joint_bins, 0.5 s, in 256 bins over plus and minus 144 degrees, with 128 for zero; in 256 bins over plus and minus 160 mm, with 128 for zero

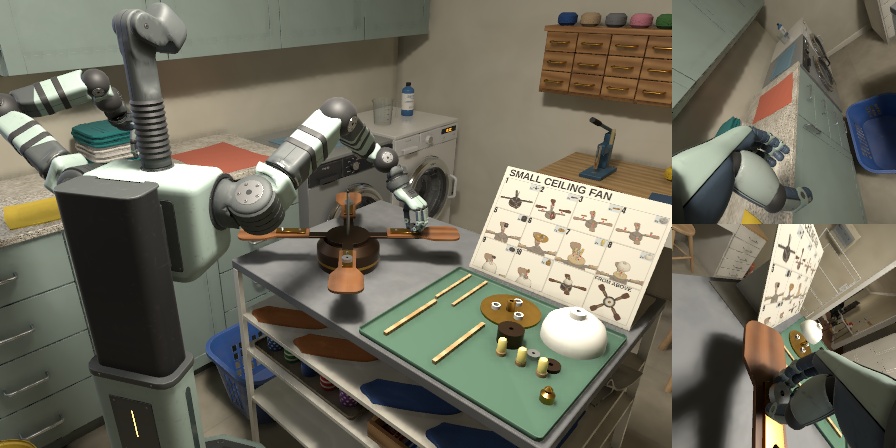R joints 126 22 4 76 68 -31 54, 474 -495 115, 0 -1 -100, -43 -90 1, 19, tips 8 22 104, 18 54 105, 3 54 106, -11 48 102. L joints 170 62 44 123 79 -9 -28, 427 330 282, 0 0 -100, -99 -17 0, 48, tips 13 -9 104, 17 -70 106, 4 -70 105, -10 -71 103. Torso joints 727. Base. Camera -811 -653 712, 87 26 -42, 28 -96 -1

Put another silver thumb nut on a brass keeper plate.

128 128 128 128 128 128 128 68 126 122 129 129 133 129 128 132 130 128 130 128 128 128 128 128 128 128 128 152 128 128 128 128 128 128 128 128 128 128 128 128 128 128 128 128
